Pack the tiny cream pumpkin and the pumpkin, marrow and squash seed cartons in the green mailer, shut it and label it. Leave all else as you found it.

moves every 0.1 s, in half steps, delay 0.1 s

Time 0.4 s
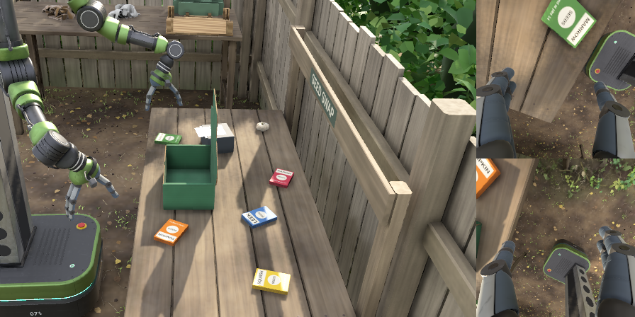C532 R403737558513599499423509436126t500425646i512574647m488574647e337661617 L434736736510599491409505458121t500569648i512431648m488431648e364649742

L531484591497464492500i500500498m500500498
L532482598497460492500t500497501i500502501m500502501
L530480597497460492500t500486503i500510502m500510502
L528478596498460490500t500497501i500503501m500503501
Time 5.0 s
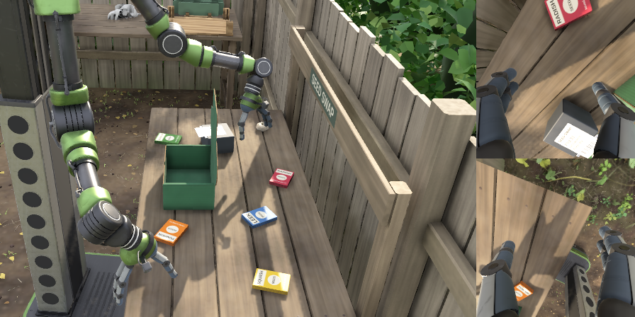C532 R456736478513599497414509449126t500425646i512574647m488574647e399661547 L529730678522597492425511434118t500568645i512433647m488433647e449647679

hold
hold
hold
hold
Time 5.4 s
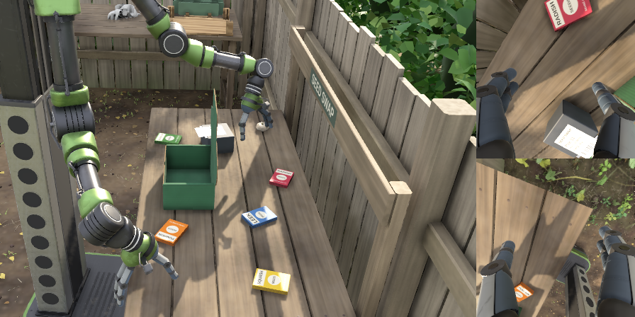C532 R456737477512599497414509449126t500425646i512574647m488574647e400661547 L530730677521597492425511434118t500568645i512433647m488433647e450646679

R504484502 L500494518499490497500t500497500i500502500m500502500
R513468502 L506490534497480496500t500495501i500503501m500503501
R526448502 L510486552496468494500t500484503i500512502m500512502
R534432503 L512484562496462494500t500495500i500504500m500504500
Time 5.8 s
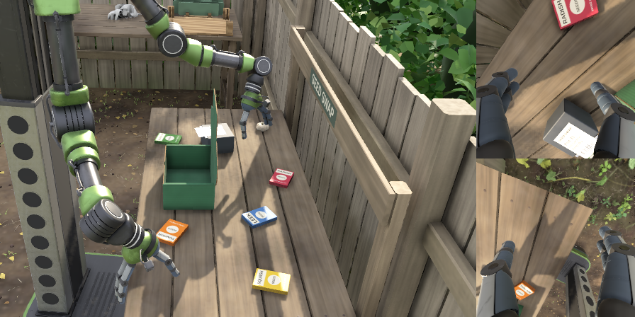C532 R458734478513599497414509449126t500425646i512574647m488574647e400661547 L530729680523597493430511429112t500564646i512435647m488435647e449647680

R536424504 L511484568495460491500t500498499i500502499m500502499
R535424506 L513482569495458491500t500501498i500501498m500501498
R527438504 L510482570495458491500t500498499i500503499m500503499
R521454503 L511478568497458492500t500496500i500504500m500504500
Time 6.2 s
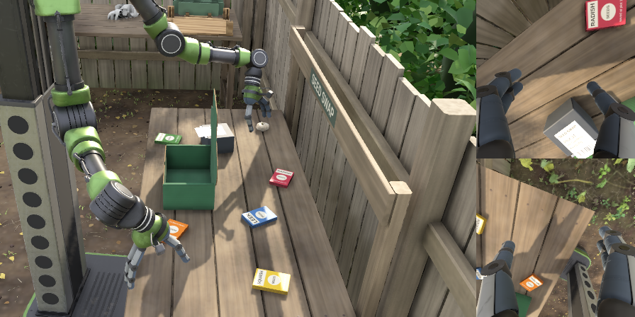C532 R465720478512599496414509449126t500425646i512574647m488574647e401661547 L533726694530595497453512412099t500558646i512442646m488442646e445648685

R510474503 L509480567497458492500t500496500i500505500m500505500
L507480566495458491500t500494501i500506501m500506501
L507480568495458491500t500497500i500503500m500503500
L507478568496458489500t500496500i500505500m500505500
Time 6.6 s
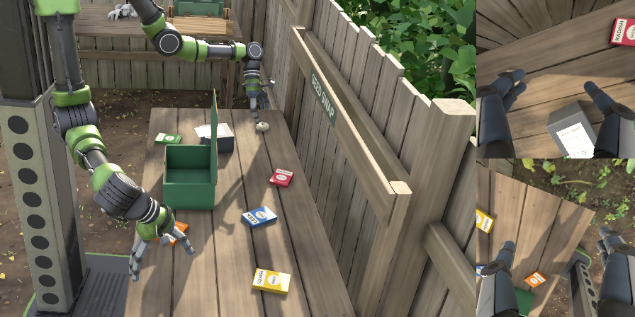C532 R466717479512599497414509449126t500425646i512574647m488574647e401661547 L535723704534594502475512404089t500553646i512447647m488447647e443649688

L507476568496458489500t500497500
L505476567495458491500t500496500i500505500m500505500
L505476567495458491500t500496500
L505476567497458492500t500487499i500510500m500510500
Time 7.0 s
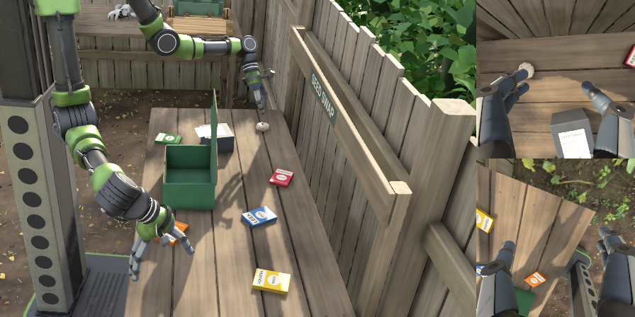C532 R466717479513599497414509449126t500425646i512574647m488574647e401661547 L537719716537592509500510400081t500549646i512451647m488451647e440650690

L503476566498458490500t500497500i500503500m500503500
L502476568496458489500t500502500i500499500m500499500
L500476567496458489500
L500474567495458491500
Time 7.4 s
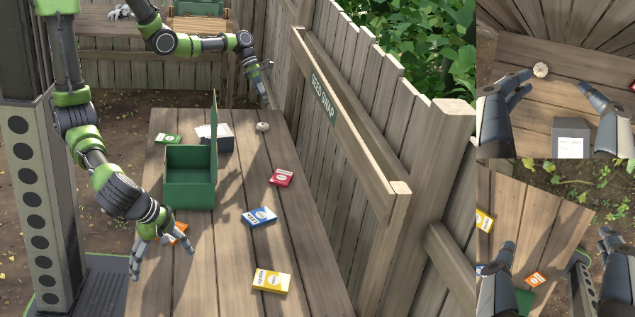C532 R466717479513599497414509449126t500425646i512574647m488574647e401661547 L538715730539590518529506405075t500547646i512454647m488454647e437651693

L500474567495458491500i500499500m500499500
L499474564495460491500
L499476555498464490500
L498480544499472493500
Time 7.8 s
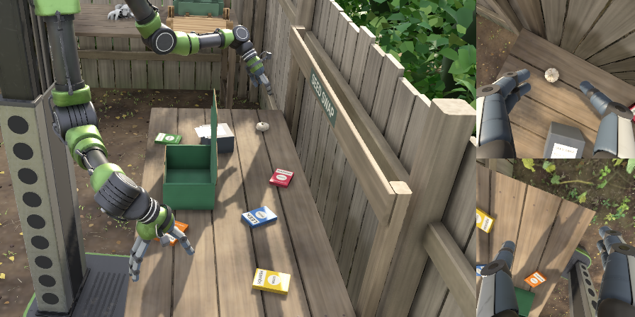C532 R466717479513599497414509449126t500425646i512574647m488574647e401661547 L538711740539589524549502413077t500548646i512453647m488453647e436651694

R498498499 L497488528498482495500
L498494513499492497500
hold
hold
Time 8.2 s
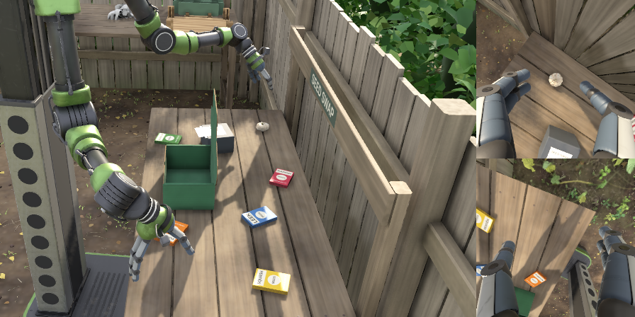C532 R466717479512599497414509449126t500425646i512574647m488574647e401661546 L538709744538588527558500419077t500548646i512453647m488453647e435651695

hold
hold
hold
R496498500
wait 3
R498500499
R498508499e501508498 L497506501e502506501
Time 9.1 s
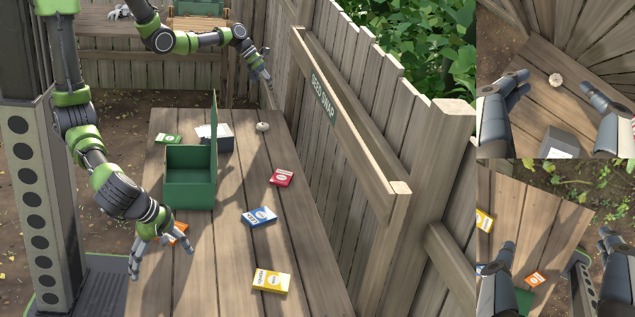C532 R466717479513599497414509449126t500425646i512574647m488574647e401661547 L538709744538588527558500419077t500548646i512453647m488453647e435651695

R498520499e501520498 L497518501e502520501
R497536501e500536500 L497536501e502536501
R497550501e500546500 L498550499e504546502
R497560501e500550500 L498560499e504550502
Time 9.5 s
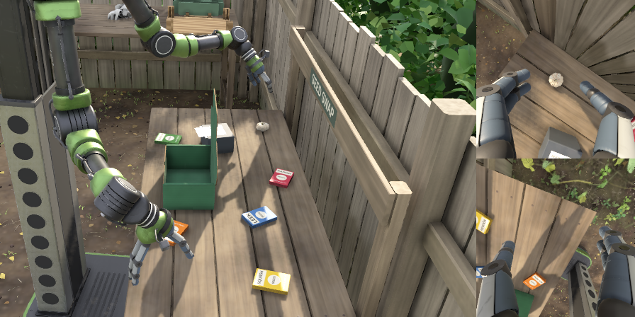C532 R466721479513599497414509449126t500425646i512574647m488574647e401664546 L538713745538588527558500419077t500548646i512453647m488453647e435654695

R498560499e501552498 L500560500e504550502
R498556499e501552498 L498554499e502550501
R498550499e501552498 L498548499e502550501
R498548499e500550500 L498546499e502550501
